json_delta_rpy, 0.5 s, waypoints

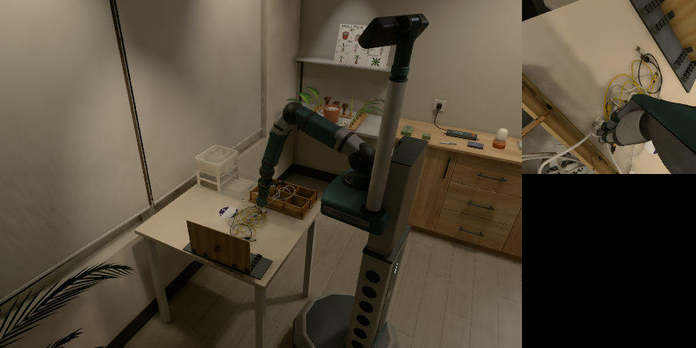R 555 -43 53, 24 -60 -76, -1 79 -62, 0, tips 14 43 125, 24 47 125, 5 49 126. Base. Camera -329 1239 1151, 50 -70 -51, -82 -58 0

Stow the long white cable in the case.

{"arm": {"position": {"x": -0.4, "y": -0.4, "z": 16.0}, "thumb": {"thumb_x": 2.3, "thumb_y": 19.7, "thumb_z": -7.3}, "index": {"index_x": -3.0, "index_y": -7.7, "index_z": -3.2}, "middle": {"middle_x": -0.1, "middle_y": -9.4, "middle_z": -5.4}}, "base": {"forward": 0.1, "left": 0.0, "turn_left": 0.0}}
